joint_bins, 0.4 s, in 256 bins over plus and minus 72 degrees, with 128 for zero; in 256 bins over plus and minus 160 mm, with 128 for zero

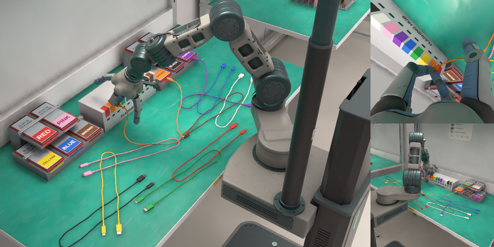R joints 49 -86 27 99 20 27 -66, 635 98 125, 51 1 -86, 0 100 0, 0, tips 0 -9 156, 97 0 156, 0 7 156, -97 0 156. Torso joints 560. Base. Camera -368 1107 1201, 44 -63 -64, -82 -58 0

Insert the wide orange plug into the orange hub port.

131 121 130 140 126 119 136 0 128 117 137 127 128 129 128 142 144 129 128 129 128 128 128 128
